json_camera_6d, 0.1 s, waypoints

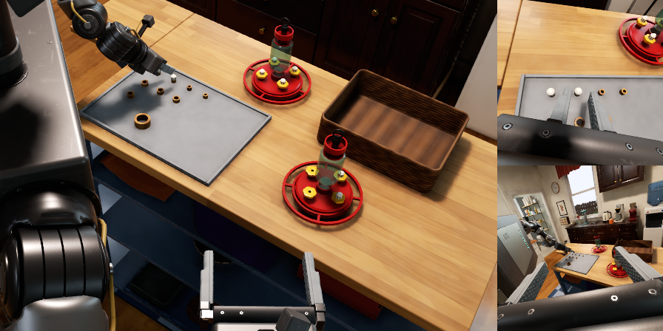R 12 119 714, -4 -70 72, 100 3 8, 110. L -226 -270 1607, 45 14 88, 69 57 -44, 28. Camera 1985, 7 -67 -74
{"right": {"position": [0.012, 0.119, 0.714], "rotation": [0.081, -0.717, -0.693, 0.996, 0.031, 0.085], "gripper": 0.110}, "left": {"position": [-0.226, -0.270, 1.607], "rotation": [0.563, -0.811, -0.162, 0.693, 0.570, -0.441], "gripper": 0.028}}

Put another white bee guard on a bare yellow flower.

{"right": {"position": [0.013, 0.119, 0.713], "rotation": [0.081, -0.716, -0.693, 0.996, 0.029, 0.087], "gripper": 0.110}, "left": {"position": [-0.224, -0.269, 1.608], "rotation": [0.563, -0.811, -0.162, 0.693, 0.570, -0.441], "gripper": 0.028}}
